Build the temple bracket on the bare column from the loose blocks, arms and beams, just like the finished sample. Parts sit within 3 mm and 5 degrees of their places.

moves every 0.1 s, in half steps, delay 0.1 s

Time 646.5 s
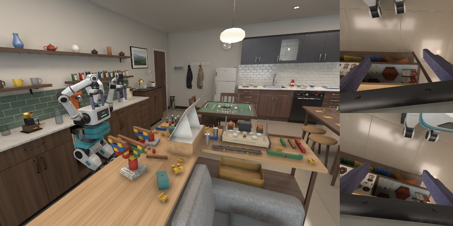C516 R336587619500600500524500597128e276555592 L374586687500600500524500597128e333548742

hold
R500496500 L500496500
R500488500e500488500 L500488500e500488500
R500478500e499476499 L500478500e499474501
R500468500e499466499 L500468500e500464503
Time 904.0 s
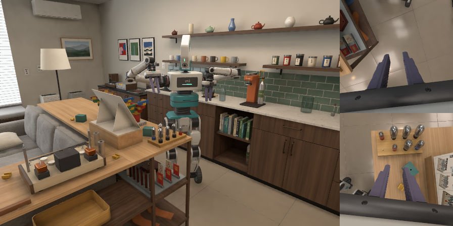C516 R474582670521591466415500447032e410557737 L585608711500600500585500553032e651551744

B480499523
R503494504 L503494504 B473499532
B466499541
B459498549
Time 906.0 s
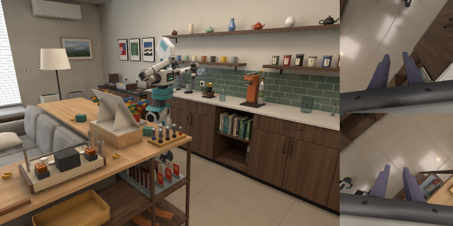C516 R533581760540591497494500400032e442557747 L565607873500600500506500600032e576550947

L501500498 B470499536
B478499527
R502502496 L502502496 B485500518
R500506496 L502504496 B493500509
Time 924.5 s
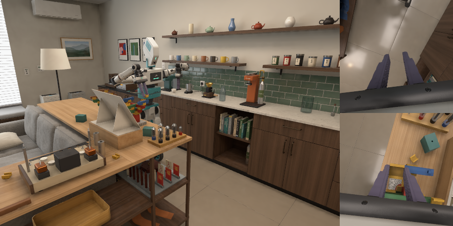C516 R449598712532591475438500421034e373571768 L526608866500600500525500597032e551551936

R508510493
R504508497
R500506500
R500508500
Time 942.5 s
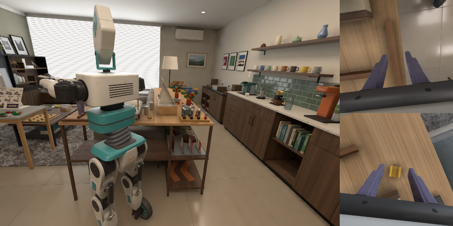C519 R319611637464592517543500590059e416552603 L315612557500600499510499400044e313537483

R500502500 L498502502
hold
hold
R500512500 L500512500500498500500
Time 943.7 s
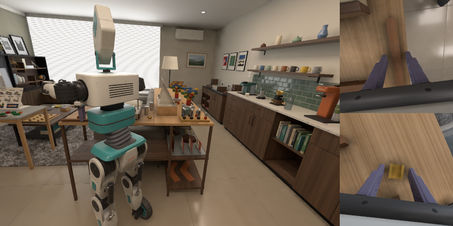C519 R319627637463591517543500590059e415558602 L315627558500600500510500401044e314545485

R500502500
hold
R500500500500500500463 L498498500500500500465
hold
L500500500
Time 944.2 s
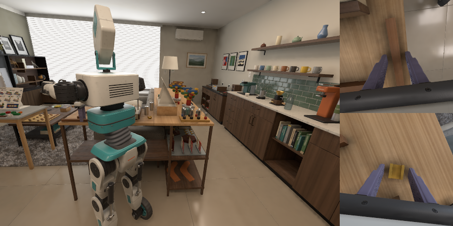C519 R319627637463591517543500590059e415558602 L314628558500600500510500401044e314545485

hold
hold
hold
hold
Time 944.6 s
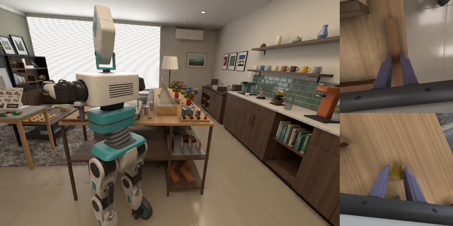C519 R319627637463591517543500590034e415558602 L314628558500600500510500401019e314545485

hold
R500486500 L500486500
R500468498 L500468498
R493444489500498500500 L500446484500502500500
R482426475500496500500 L500432465500506500500
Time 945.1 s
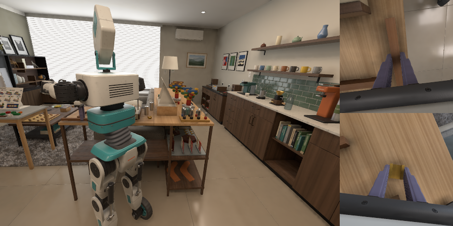C519 R319622637463591517542500591033e415555603 L314623558500600500510500401019e312542483

R466418450500494500500 L498424439500508500500e458444444
R457418428498492500500e468462495 L499424416500510498500
R467416417500492500500e477458497 L500430402498512498500
R484412413500492500500 L499434398498512498500
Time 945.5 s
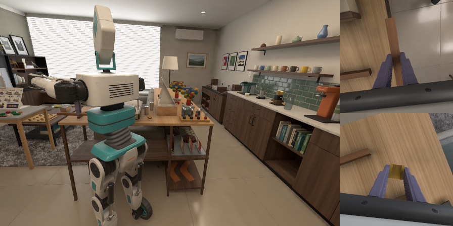C519 R311604624462591515538500593033e411547602 L314606543499600501503501400019e302530466

R505412415498492500500 L499436398498514498500
R520410417498490498500 L499436396498514498500
R533412421500490498500 L499438396498514498500
R542412423500490498500 L497438396498514498500
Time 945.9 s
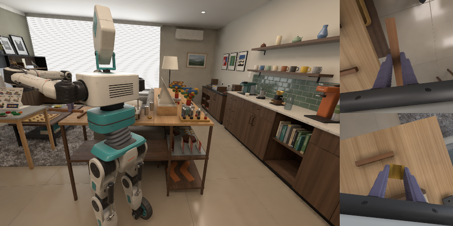C519 R312586608461591513532500595033e412541603 L314594523499600501494501400019e298524449

R546412424498490498500 L497438398496512499500
R549414425498492498500 L500440402496512501500
R549416427498492498500 L499450414498510500500
R545418428498492498500 L499460431498506498500
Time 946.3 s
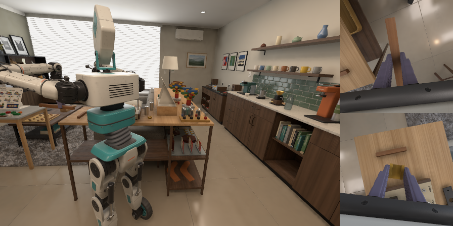C519 R324565588460591511525500597033e416531604 L314579498499600501484501401019e298520423

R540428440498494498500 L499470451498504498500e511490457
R532442452500494498500 L499480467
R523458464 L500490484498502500500
R513474476 L499496496
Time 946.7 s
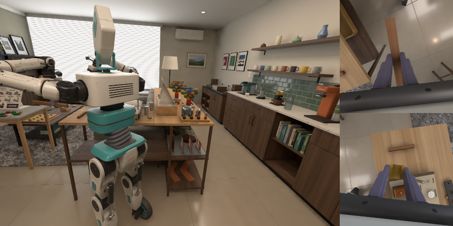C519 R332550576460591509521499598033e416524603 L314573488500600500481500402019e300519415

R506488488
R501496496
hold
R500500500
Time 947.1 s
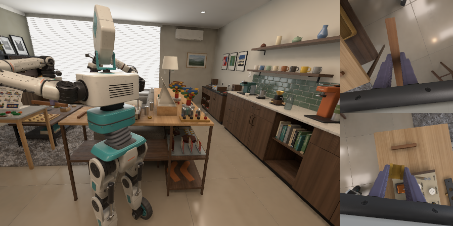C519 R333547573460591508520500598033e415523602 L313573488499600500480500402019e299519416

hold
B498500501
B495500504
B492500507
B488500509
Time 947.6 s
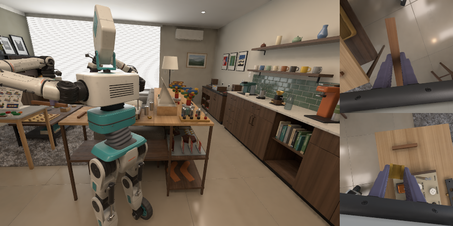C519 R334547572460591508519500598033e415523601 L315573486499600500482500402019e302519413

B485500512
B482500514
B479500517
B476499519
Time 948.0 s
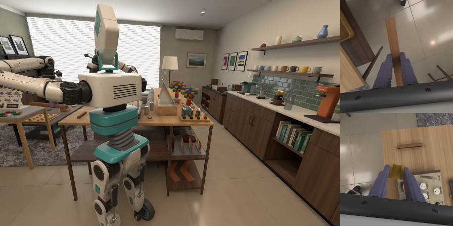C519 R336547563460591506515500599033e416523596 L321573477499600500486500401019e311519404

B472499522
R500498500 L502498500 B469499524
L502498498 B466499527
R500498498 B464499529
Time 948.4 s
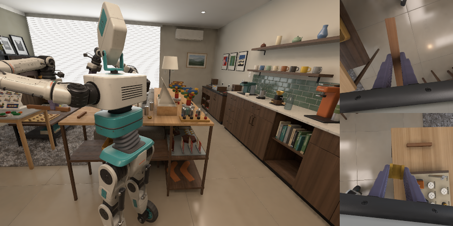C519 R341547550460591503508500600033e419523589 L333573462499600500493500400019e328519389

B461499532
B458499534
B455499536
B452498537
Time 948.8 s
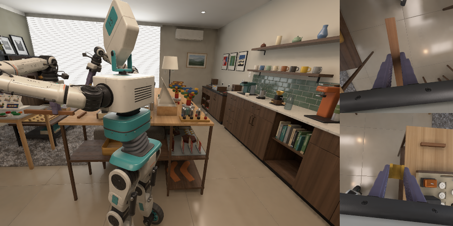C519 R349547531460591499497500600033e422523578 L350573443499600500504500400019e354519369

B450498540
B448498542
B445498544
B443498545
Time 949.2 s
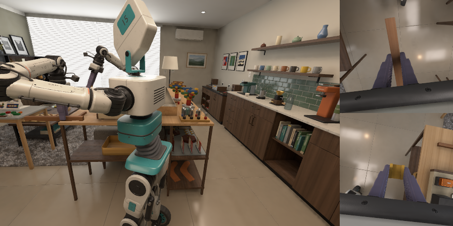C519 R362547509460591494484500599033e429523565 L375573422500600500517500401019e388519350

L502498500 B441497547
B439497548
R500500500498498500500 B437497550
B435497552
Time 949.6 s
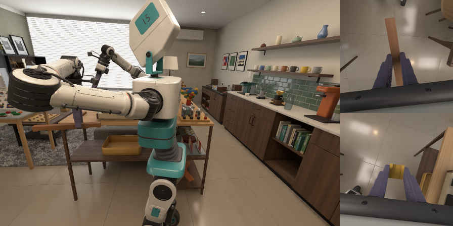C519 R381547486462591487469500595033e439523552 L407573402500600500531500405019e431519332

B434497553
B433497554
B431497555
B430496556
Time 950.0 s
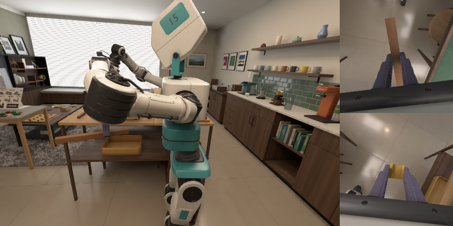C519 R406547464464591481453500588033e451523539 L445573386500600500547500412019e481519321

B429496556
B428496557
B427496558
B426496559
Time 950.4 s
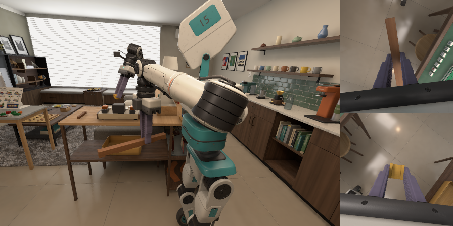C519 R436547446468591475438500579033e468523528 L489573376500600500562500422019e535519319

B426496559
B426496559
B426496559
B426496559
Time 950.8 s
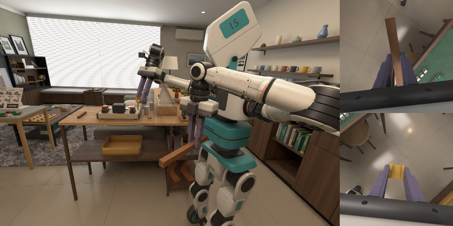C519 R470547433474591469425500566033e486523519 L535573374500600500575500434019e591519326

B426496559
B426496559
B427496559
B428496558
